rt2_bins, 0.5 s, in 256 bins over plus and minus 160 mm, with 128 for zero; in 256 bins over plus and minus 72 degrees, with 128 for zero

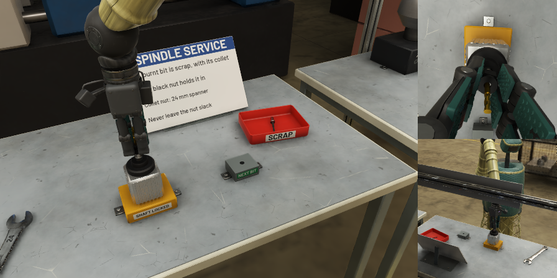R 704 -103 175, 1 0 -100, 79 -61 0, 20. Base. Camera 203 181 568, 58 -57 -58, -73 -68 -5

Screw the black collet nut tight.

0 128 128 128 128 128 96 255 128 128 128
